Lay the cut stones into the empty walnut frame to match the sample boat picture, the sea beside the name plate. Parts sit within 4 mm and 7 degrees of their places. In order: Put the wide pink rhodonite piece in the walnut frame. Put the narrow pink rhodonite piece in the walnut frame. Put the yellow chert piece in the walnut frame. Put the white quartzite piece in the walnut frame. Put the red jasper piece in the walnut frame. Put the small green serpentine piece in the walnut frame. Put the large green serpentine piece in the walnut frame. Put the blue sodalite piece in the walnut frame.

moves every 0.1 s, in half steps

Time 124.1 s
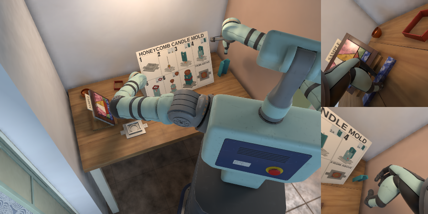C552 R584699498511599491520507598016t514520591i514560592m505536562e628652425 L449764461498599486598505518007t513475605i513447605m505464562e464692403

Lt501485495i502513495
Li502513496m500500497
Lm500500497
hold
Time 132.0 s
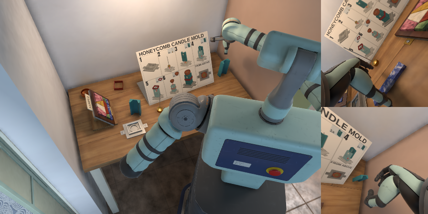C552 R584699498511599491520507598016t514520591i514560592m505536562e627653425 L509755432485599500532505406057t513507604i513412604m505463562e477712351

L457468513494494511500t500486493i500511496
L433476497494490511500t500487488i500512492e478480495
L431486476501488494500t500489488i500512486e456444464
L444494460511490472500t500489492i500510490
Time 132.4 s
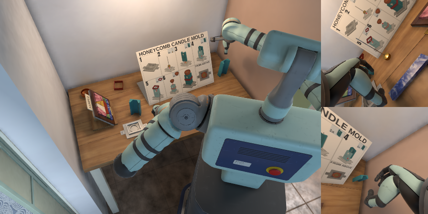C552 R584699498511599491520507598016t514520591i514560592m505536562e627653425 L496751430487599498539503408032t513491593i513430595m505463562e472707348

L468498462517492461500t500496496i501509494
L492502473520496459500t500498498i500503498
L510504485521496457500t500498499
L524508493520498459500t500497499i500502499
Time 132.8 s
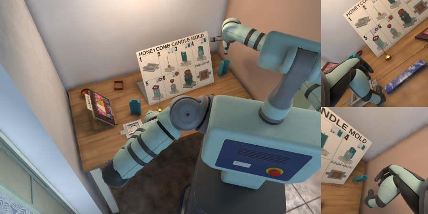C552 R584699498511599491520506598016t514520591i514560592m505536562e627652425 L496752426518598513544504410025t513487590i513434591m505463562e467692335

L536512501518498464500t500499500i500502500
L544516508514498471500
L541518509511500481500t500497500i500504499m500500498
L534514509506500489500t500501500i500501500m499500500
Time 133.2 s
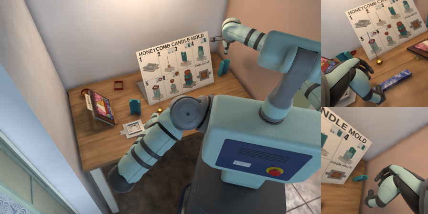C552 R584699498511599491520507598016t514520591i514560592m505536562e627652425 L505756428535591522545504411022t513485590i514438591m505463561e472696332

L520508504503500495500t500497500i500503500m500500499
L509500500501500498500t500500501i499498501m500500501
Li500499501
hold
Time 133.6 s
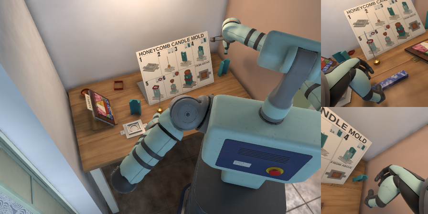C552 R584699498511599491520507598016t514520591i514560592m505536562e627652425 L507757429537590522545504411021t513484591i514437591m505463562e474698332

L503500499
L513516505500504500500
L522532510500508500500
L522534510500508500500e504522523
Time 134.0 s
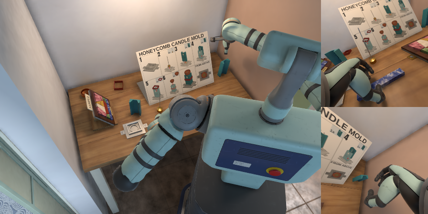C552 R584699498511599491520507598016t514520591i514560592m505536562e627652425 L510762430538590521542503409022t513484591i514437592m505463562e475701334

L515532506t501499500e504518518
L508524502500502500500t500497499i500503499
L503516499t500498500i500502500
Lt500498499i500503499
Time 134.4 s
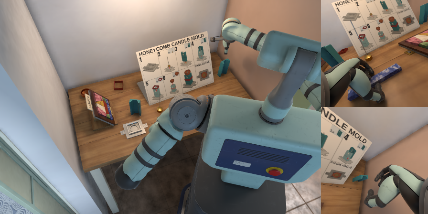C552 R584699498511599491520507598016t514520591i514560592m505536562e627653425 L511767431538590520540503409019t513482591i514439591m505463562e476704337

L502500496i500501500
Lt500499499i500502499
Lt501496499i501504499m500500498
Lt501495499i501506498m500500497
Lt501495499i501506499
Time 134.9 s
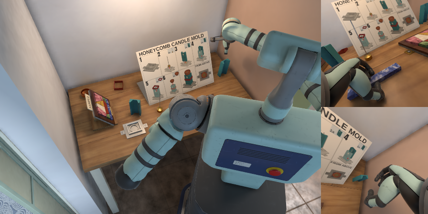C552 R584699498511599491520507598016t514520591i514560592m505536562e627653425 L511768431538590520540503409013t514479589i515443590m505463561e476704337

Lt500495499m500500497
Li500503500m500500497
Lt500496500i500503500
Li500504499m500500497
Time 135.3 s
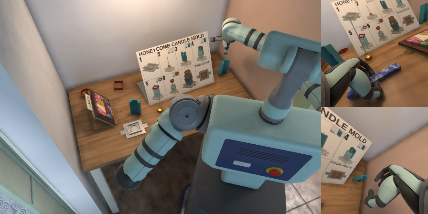C552 R584699498511599491520507598016t514520591i514560592m505536562e627653425 L511768431538590520540503409008t514475589i515447590m505463557e476704337

Lt501496499i501504499
Lt501495499i501505499m500500498
Lm500500498
hold
Lt501494498i501506498m500499498
L503494499
L502472501
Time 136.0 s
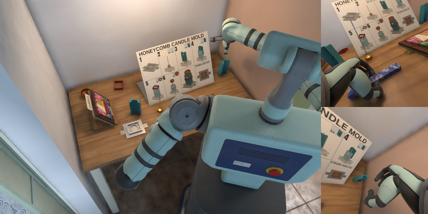C552 R584699498511599491520507598016t514520591i514560592m505536562e627653425 L511767431538590520540503409008t515475590i515447591m505462553e476704337

L502446505500502500500
L503424515498506499500
L510410528496510498500
L525410546490522497500e424454597
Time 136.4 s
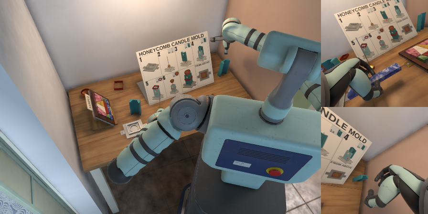C552 R584699498511599491520507598016t514520591i514560592m505536562e627653425 L511755434539590518538502407008t515475590i515448591m505462553e468698342

L546416562484532496500e420448645
L570434568482536495500e448464665
L590454565486534497500e486492659
L604472555491522500500
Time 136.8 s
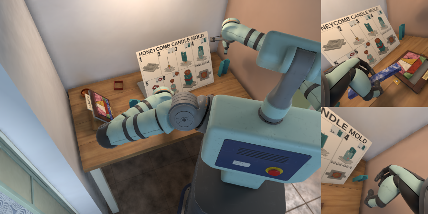C552 R584699498511599491520507598016t514520591i514560592m505536562e628653425 L526739448544590496513490401008t515475590i515448591m505462553e457693374

L612486541
R504494493 L618502526504494500500
L618514510512482500500
L610534495518472501500
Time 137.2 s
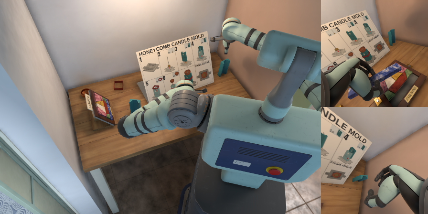C552 R584699498511599491520507598016t514520591i514560592m505536562e628652425 L551740455543590499516492402008t515475590i515448591m505462553e474711391

L594552483519466503500
L568560476514472503500e587558459
L542562473510484503500e548526467
L522556480506492501500e520512477
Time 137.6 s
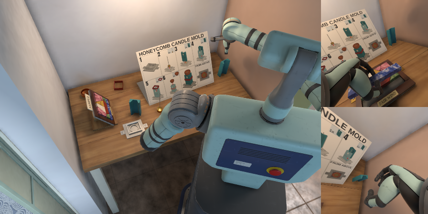C552 R584699498511599491520507598016t514520591i514560592m505536562e627652425 L565751453540591515533501406008t515475590i515448591m505462553e494725383

L510542485e508506486
L503522490e501502494
Le501500498
L502498496
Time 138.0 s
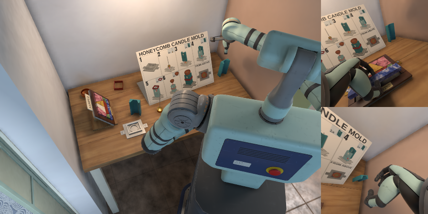C552 R584699498511599491520507598016t514520591i514560592m505536562e627652425 L567759451539590518535503407008t515475590i515448591m505462553e495725381

hold
L501498498
L499504497502498501500
L497512496
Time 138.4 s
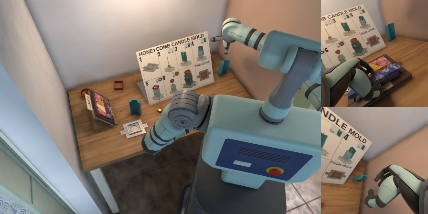C552 R584699498511599491520507598016t514520591i514560592m505536562e627652425 L567760451539590518536504407008t515475590i515448591m505462553e495726381

L499512497501498498500
L500510500
L499506502500500500500
L498500504
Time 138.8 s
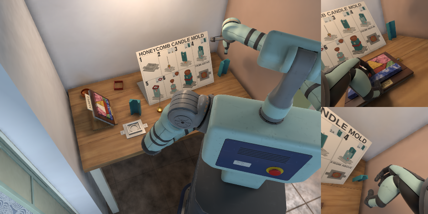C552 R584699498511599491520507598016t514520591i514560592m505536562e627652425 L566763451539590519537504407008t515475590i515448591m505462553e495726381

L500498504
L501498503499500502500
L500498500498500508500
L501496498495500513500e514504512
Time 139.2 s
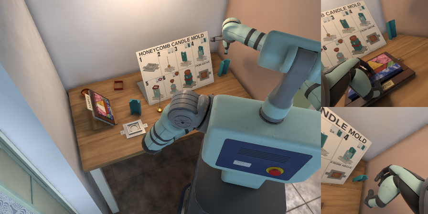C552 R584699498511599491520507598016t514520591i514560592m505536562e627652425 L566763452537591518536504407008t515475590i515448591m505462553e495726382

L504496497494500515500
L505498498495500513500
L507498499498500508500
L507498499t500495498i500504498
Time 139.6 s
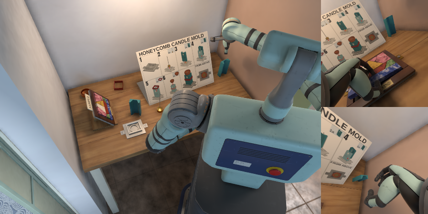C552 R584699498511599491520507598016t514520591i514560592m505536562e627652425 L567763452529595515536504407008t515475590i515448591m505462553e499727383

L505498498t500498499i500501499
Lt500501500i500499500
Lt500502500i500499500
Lt500503500i500498500
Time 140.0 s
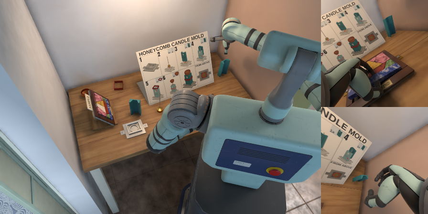C552 R584699498511599491520507598016t514520591i514560592m505536562e627652425 L567763452529595515536504407009t514476590i515447591m505462553e500727384

Lt500503500i500497500
Lt500501500
hold
Li500498501
hold
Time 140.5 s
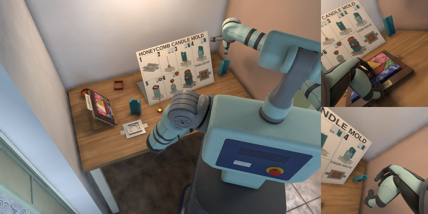C552 R584699498511599491520507598016t514520591i514560592m505536562e627652425 L567763452529595515536504407012t514478590i515444591m505462553e500727384

hold
L501476498
L498452499t500503500i499496501
L490434501502500496500t499509501i498492500m500501504e496498500
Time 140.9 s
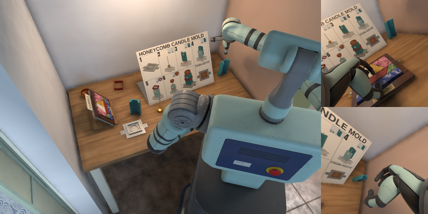C552 R584699498511599491520507598016t514520591i514560592m505536562e627652425 L567757452529594515536503407015t514479590i515442592m505462553e500727383

L477426504502500492500t499513502i498487501m500502506e481492501
L451430510503500486500t499512502i499488502m500501507e452482496
L426442514505500482500t499508502i499492502m500500505e421466493
L413454516506500481500m500499504e404452488
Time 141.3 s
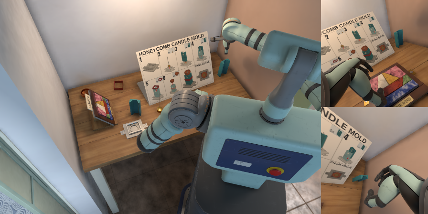C552 R584699498511599491520507598016t514520591i514560592m505536562e627652425 L554743455540590517536502407034t513492593i513429594m505464560e490723382

L412460518506500481500e404442484
L422464517505500482500m500500502
L436470513503500486500
L454476509502500488500
